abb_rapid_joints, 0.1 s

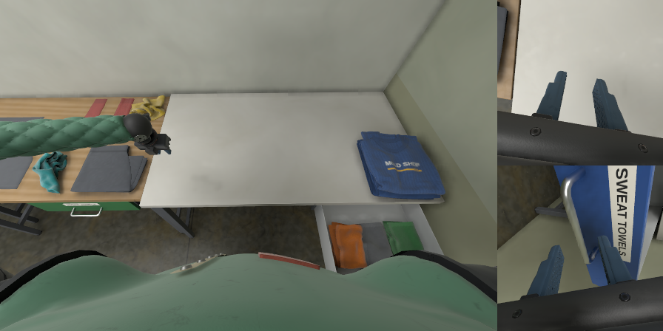R joints -4 71 -105 104 -64 -88 56, 52 -561 741, 79 -27 -55, 57 0 82, 42. L joints 71 68 -103 123 52 -62 65, 611 352 1003, 26 0 -97, 0 -100 0, 33. Torso joints 931. Base. Head 0 58. Camera 125 -1 1675, 53 0 -85, 0 -100 0
T_ROB_R: MoveAbsJ [-4.0,70.6,-105.3,103.7,-63.9,-87.5,55.6], vmax, fine, tool0;
T_ROB_R: g_MoveTo 42.4;
T_ROB_L: MoveAbsJ [71.2,68.3,-102.6,122.6,51.9,-62.1,65.4], vmax, fine, tool0;
T_ROB_L: g_MoveTo 33.0;
Set_torso [930.7];
Set_base [0.0,0.0,0.0];
Set_head [0.0,58.0];

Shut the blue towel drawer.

T_ROB_R: MoveAbsJ [-3.9,70.5,-105.2,103.4,-63.7,-87.1,55.7], vmax, fine, tool0;
Set_base [0.2,0.0,0.0];
Set_head [0.1,58.0];
